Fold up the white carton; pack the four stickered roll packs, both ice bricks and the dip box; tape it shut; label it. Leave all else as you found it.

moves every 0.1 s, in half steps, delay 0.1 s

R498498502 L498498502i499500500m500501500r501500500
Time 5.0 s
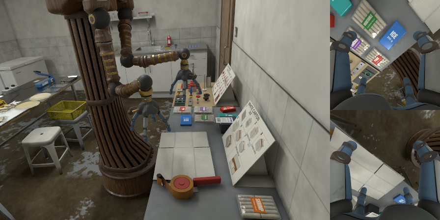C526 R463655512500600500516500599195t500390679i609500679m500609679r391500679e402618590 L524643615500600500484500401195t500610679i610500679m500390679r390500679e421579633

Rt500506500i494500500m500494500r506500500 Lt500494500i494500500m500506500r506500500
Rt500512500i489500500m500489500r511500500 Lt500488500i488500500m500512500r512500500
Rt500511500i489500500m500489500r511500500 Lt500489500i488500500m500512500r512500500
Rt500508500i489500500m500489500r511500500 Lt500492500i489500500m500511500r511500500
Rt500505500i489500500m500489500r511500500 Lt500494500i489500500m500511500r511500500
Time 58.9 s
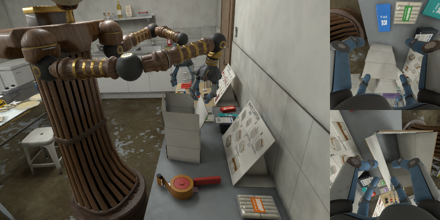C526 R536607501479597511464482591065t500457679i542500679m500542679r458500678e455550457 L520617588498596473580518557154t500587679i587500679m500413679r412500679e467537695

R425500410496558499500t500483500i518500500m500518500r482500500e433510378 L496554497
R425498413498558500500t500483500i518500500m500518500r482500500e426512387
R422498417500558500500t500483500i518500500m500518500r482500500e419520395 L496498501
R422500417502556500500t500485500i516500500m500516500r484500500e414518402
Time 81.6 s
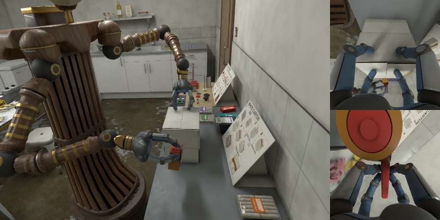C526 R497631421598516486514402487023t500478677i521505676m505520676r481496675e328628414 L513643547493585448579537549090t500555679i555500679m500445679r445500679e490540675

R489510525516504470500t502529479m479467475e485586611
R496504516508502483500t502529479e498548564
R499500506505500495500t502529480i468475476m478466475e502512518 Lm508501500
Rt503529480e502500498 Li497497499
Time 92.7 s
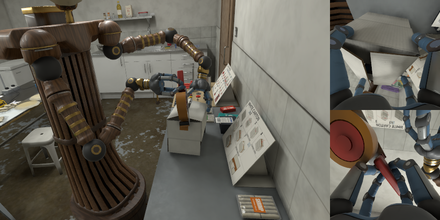C526 R512593521598498480514436575011t500480676i531495678m528510669r495497670e398649458 L537643546473589463572545554194t500605675i621506669m502391674r406500678e501545659

R505502614549486494500 L543520445498494516500t500474504i464493513m498519506r507500502
R505502620 L522528440497488510500i454493518
R504500624e529504574 L498532437m499512502r503500500
R498498500500500500500e500500498 L498498500500500500500i446483524
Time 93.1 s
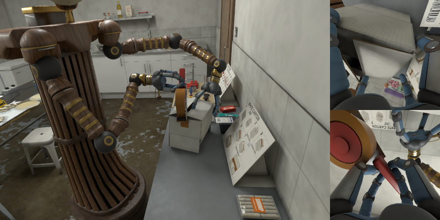C526 R514593534597502475520436574011t500478676i532492678m529509668r495496669e410644467 L548646545462587470572549549170t500595677i645520654m501405679r414500680e509554643

R500498472e472514484 L496496501t500490502
R507504477 Lt500496500i470489509
hold
Lm501504501
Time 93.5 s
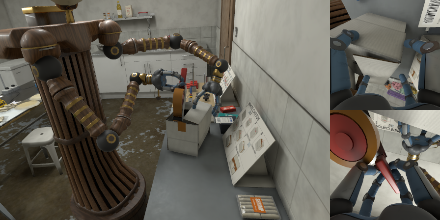C526 R514593533596502474523444580012t500480676i531497679m526512670r493499669e414642467 L548646546460587472574549547155t500582679i605506676m499407680r415500680e510553641

Lt500499500
Lm500504501
Li483492504
R501490504
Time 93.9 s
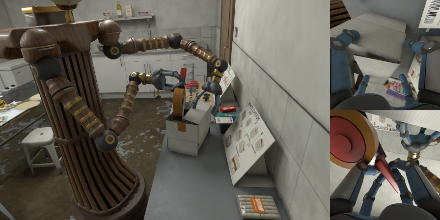C526 R514592533597503475522441578011t500480676i531496679m527512669r494499669e412643467 L548646546461587471573549548154t500581679i605507676m500407680r415500680e510553642

R499472504 Li484491504
R498450502 Lt500502500i484494504m501505501
R496434499 Lt500501500i482494504m501507501r502500500
R489430489e534472498 Li486497503m501509501r503500500
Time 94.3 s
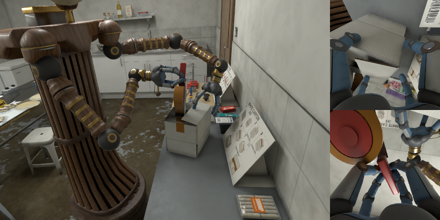C526 R514585533597502476520438576013t500480676i529500679m521513671r491496670e415641468 L548646545461587470572549548156t500582679i597502678m499407680r415500680e510553642

R481428473e532470490 Li491498502m501507501
R473444448i459495471m486472480r525510482e503486474 Lt500499500i491499501m501509501r503500500
R460470422i460494471m487472480r525511481e465510457 Lt500508500i498499499m501503499r493500499
R453492409502500498500e436528449 Li498499499m502503499
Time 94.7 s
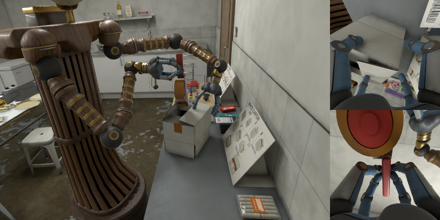C526 R510573524597501476519436575014t500480676i526504679m516514672r489491671e420637465 L547647545461587469572549549154t500582679i591501679m499408680r418500680e509554643

R463502427504500499500i460493471m488472480r525512481e440526462 L499496496500500498500i498498499m502503499
R482500467 L498496498
Rr525513481 Lm501504500
Lm501505501
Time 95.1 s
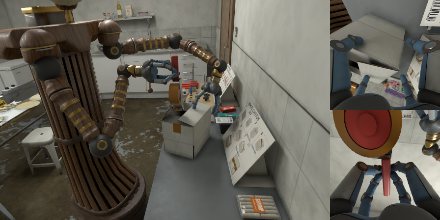C526 R504573512597500476518434573014t500480676i526503679m516514672r489492671e408642457 L547646544462587469572549549162t500589679i590501678m500408678r411500679e509554643

R498498502500502502500t499523484i460492471m489472479r525514480 Li498498501
Lm501506501
Rt499523484i460491471r525515480 Li500500501
R493498489496500501500 L496498499500502500500m501506501
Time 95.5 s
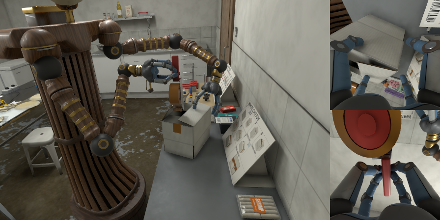C526 R505573513597501476519434573014t500481676i527503679m517514672r489492670e409641457 L548646545462587469572549549162t500590679i589499679m500408678r411500679e509554643

R484500470489502505500t499523484i459490471m490472479r525516481 L499498504502506500500m501506501
R478506449489502507500t499523484 L499496504504506499500m501506501
R479518433504502503500t499523485i459489471r525517481e433526471 L498496502
R479526427519500496500t499523485e407542484 L496498501502502498500t500499500i499500500m501506501r501500500
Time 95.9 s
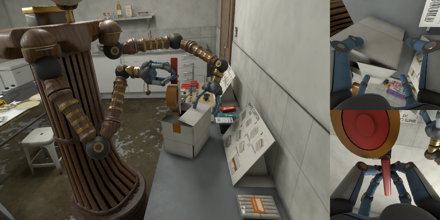C526 R502574504597503475522439576013t500481676i527503679m517514672r489493670e405643454 L548646545460587471573549547160t500590679i589500679m500410679r411500679e510553642

R485530431525500493500t499522485e402546497 L499490508t500493500i494500500m500509500r507500500
R488530438527500493500t498522485i459489471e406542510 L504478515t500489500i489500500m500513500r511500500
R491530442527498495500t498522485m489472479r525517480e411538519 L506472517t500490500i489500500m500512500r512500500
R491530446525498495500t498522485e420532522 L502466512t500494500i489500500m501512501r511500500
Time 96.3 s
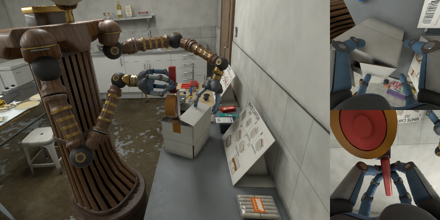C526 R500582490597503476518424562013t500481676i527502679m518514671r490494670e384652453 L549643548460587472573549547143t500581679i582500679m499418679r419500679e509552642

R490526450523500495500t498522485e428534539 L501458506t500496500i496500500m501506501r505500500
R490524450523500495500t498522486i458489470m488472480r524517481e438528544 L500452502t500496500i495500500m501505500r504500500
R492524453523500495500t498521486e448514511 L497452504t500503500i496500500m500504500r504500500
R493526449523500495500t498521486e452498467 L491454511497504496500t500492500i480500498m500519498r520500498
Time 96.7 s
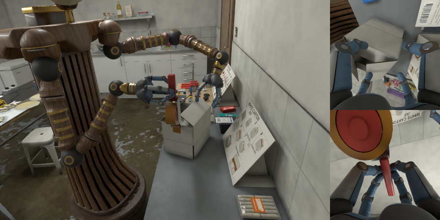C526 R499588478597503477514413547012t500482675i528502679m520514671r491495670e366660462 L550634549461588472574548547129t500575679i574500679m500427679r426500679e509547644

R491528444523500495500t498521486r523515482e449484441 L482456516491506491500t500478497i465500493m500535493r535500493
R489530444525498495500t498521486e447476430 L477456519489506491500t500498499i504500500m500496500r496500500
R488534436531498494500t498520486m485472480e438468419 L471462524486508486500t500503500i514500502m500486502r486500502
R488544422537498493500t498520486i456490469e428462418 L459474533480510481500t500510501i521500503m500479503r479500503
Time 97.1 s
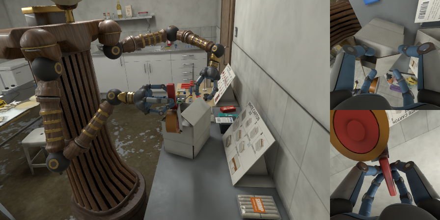C526 R498595466598503479509405529012t500482675i529501680m522514671r491496670e354657452 L546624553466588468579546541104t500566678i558500678m500442678r442500678e505541652

R487548412539498491500t500521485i456499469m478473481r522504484e422464435 L451480538477512477500
R488548410541498491500e426476468 L450482540477514475500
R488548410543498492500e434488493 L462486529482510484500
R488550408543498492500e445492503 L482494512493504495500
